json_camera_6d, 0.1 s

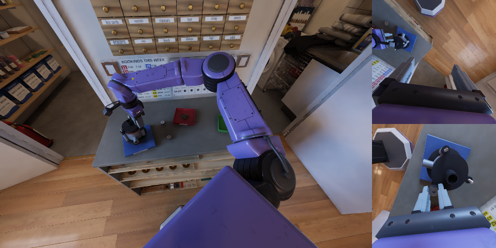R -230 -4 608, 1 64 77, -75 -51 43, 23. L -445 -53 233, 0 64 77, -77 49 -41, 94. Base. Head -40 50. Camera 629, 0 -64 -77
{"right": {"position": [-0.230, -0.004, 0.608], "rotation": [-0.663, 0.579, -0.474, -0.749, -0.508, 0.426], "gripper": 0.023}, "left": {"position": [-0.445, -0.053, 0.233], "rotation": [0.642, 0.591, -0.489, -0.767, 0.495, -0.409], "gripper": 0.094}, "base": [0.000, 0.000, 0.000], "head": [-0.697, 0.880]}

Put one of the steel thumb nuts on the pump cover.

{"right": {"position": [-0.231, -0.003, 0.610], "rotation": [-0.982, 0.149, -0.118, -0.190, -0.754, 0.629], "gripper": 0.000}, "left": {"position": [-0.446, -0.053, 0.234], "rotation": [0.642, 0.591, -0.489, -0.767, 0.495, -0.409], "gripper": 0.094}, "base": [0.000, 0.000, 0.000], "head": [-0.695, 0.880]}
